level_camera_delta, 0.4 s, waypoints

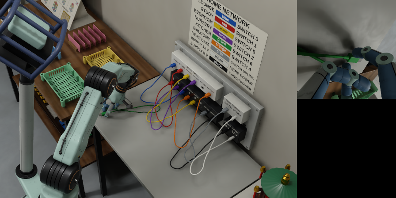R -193 1453 1394, -44 88 -15, -84 -47 -27, 31, tips 0 29 102, 18 10 146, -18 10 147. Base. Camera 1465, 0 70 72, 100 -1 0

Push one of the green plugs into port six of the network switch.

R500500500500500500486i486492496m514492495 B500500500
